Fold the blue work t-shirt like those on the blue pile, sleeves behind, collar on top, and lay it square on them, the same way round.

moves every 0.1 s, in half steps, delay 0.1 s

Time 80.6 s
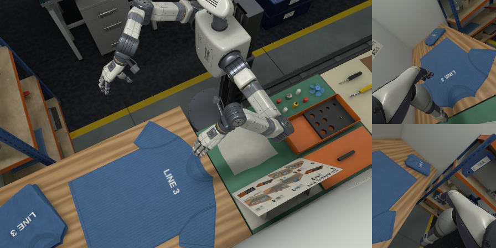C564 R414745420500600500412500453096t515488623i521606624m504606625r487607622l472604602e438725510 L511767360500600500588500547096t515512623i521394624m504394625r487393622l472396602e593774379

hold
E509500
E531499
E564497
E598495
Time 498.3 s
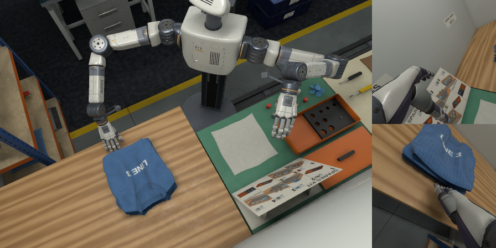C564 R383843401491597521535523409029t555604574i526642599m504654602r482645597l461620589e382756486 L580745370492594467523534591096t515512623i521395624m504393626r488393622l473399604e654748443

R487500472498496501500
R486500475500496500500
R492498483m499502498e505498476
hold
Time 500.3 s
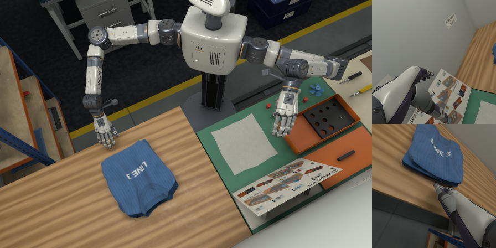C564 R381830408494598521522522405028t555604574i526641600m504653601r482645597l461620589e381751497 L580741370492594467522534591096t515512623i521395624m504393626r488393622l473399604e653747440

R516452525500522500500 L498490501
R516452525500522500500 L498490501
R516450525502522499500 L498490501
R515452526502522499500 L498488501
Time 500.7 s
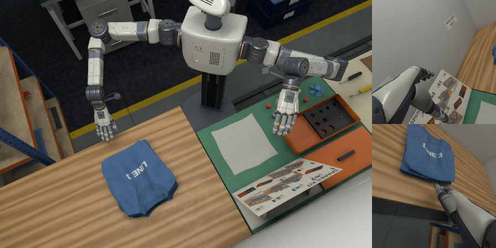C564 R383822412496598521508521403028t555604574i526641600m504653602r482645597l461620589e381750504 L579739371492594467523534591096t515512623i521395624m504393626r488393622l473399604e653747439

R519452526500524500500 L498488501
R525450524500528500500 L501490502
R530446523500530500500 L501490502
R530448523500530500500 L501488502
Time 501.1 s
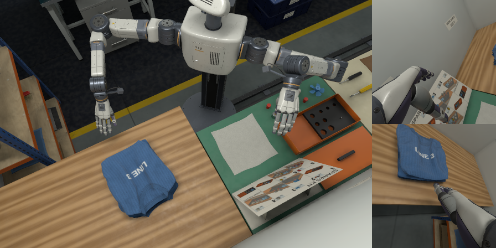C564 R388811417501598522491521403028t555604574i526641600m504653602r482645597l461620589e381750511 L579737371492594467522534591096t515512623i521395624m504393626r488393622l473399604e652747437

R530448523498530501500 L498488501
R531450522498530501500 L498490501
R531448522500530500500 L498490501
R531448522500530500500 L498490501
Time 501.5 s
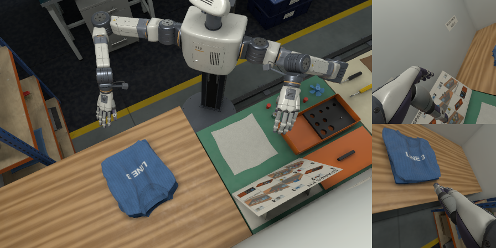C564 R394801422504598520470520407028t555604574i526641600m504653602r482645597l461620589e382750516 L579735371492594467523534591096t515512623i521395624m504393626r488393622l473399604e652746436

R531448522500532500500 L498488501
R531448522500532500500 L498488501
R530448523500530500500 L500488500
R530448523498530501500 L500490500
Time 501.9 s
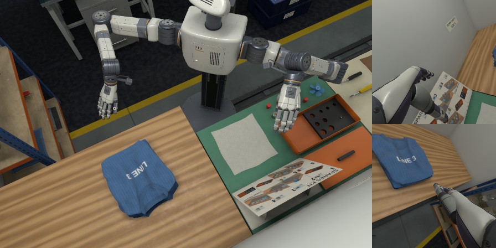C564 R400791426508598518451519415028t555604574i526641600m504653602r482645597l461620589e382749517 L579732372492594467523534591096t515512623i521395624m504393626r488393622l473399604e651745434

R531448522498530501500 L501490502
R532448523500530500500 L500490503
R531448522500530500500e501476482 L498490501
R531448522500532500500 L498490501
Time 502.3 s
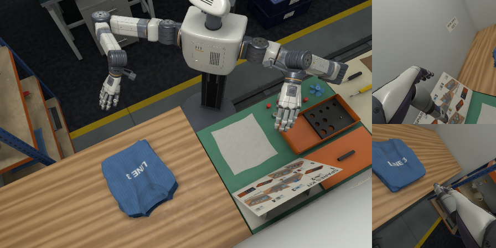C564 R407780431511598514434518427028t555604574i526641600m504653602r482645597l461620589e382747516 L579730372492594467523534591096t515512623i521395624m504393626r488393622l473399604e650745433

R531448522500532500500 L498488501
R532450523500530500500 L500488500
R531448522500530500500 L500488500
R530448523500530500500 L500490503
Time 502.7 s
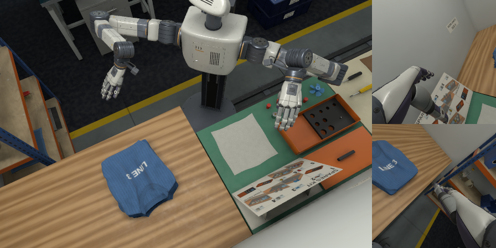C564 R414768436514599510418517446028t555604574i526641600m504653602r482645597l461620589e382740510 L579728372492594467522534591096t515512623i521395624m504393626r488393622l473399604e649744431

R522462516500522500500 L500492503e498490501
R512480509
hold
hold
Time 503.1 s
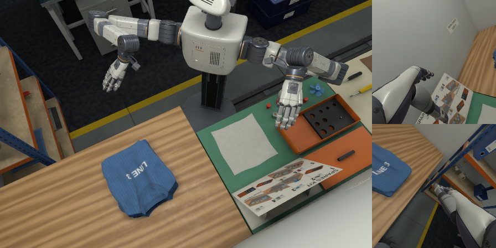C564 R417763438514599508413517454028t555604574i526641600m504653602r482645597l461620589e382737507 L579727372492594467522534591096t515512623i521395624m504393626r488393622l473399604e649743431

hold
B500500501
B500500507
L500500500 B500500517
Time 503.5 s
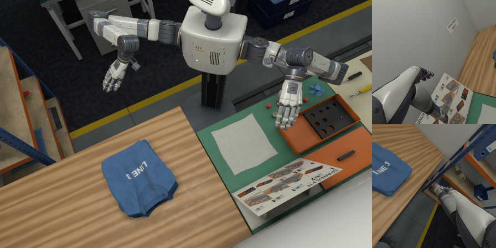C564 R417763438515599509413517454028t555604574i526641600m504653602r482645597l461620589e382737507 L579727372492594467522534591096t515512623i521395624m504393626r488393622l473399604e649743431

B500500529
R502500499501502502500 B500500541
B500500552
R502500499500500500500 B500500561
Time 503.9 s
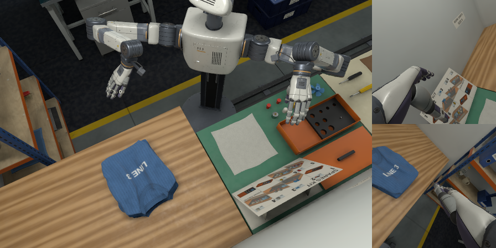C564 R423763428513599510417517446029t555604574i526642600m504653602r482645597l461620589e382737496 L591727378496594466514534593096t515512623i521395624m504393626r488393622l473399604e654743441

B500500567
B500500574
B500500578
B500500581
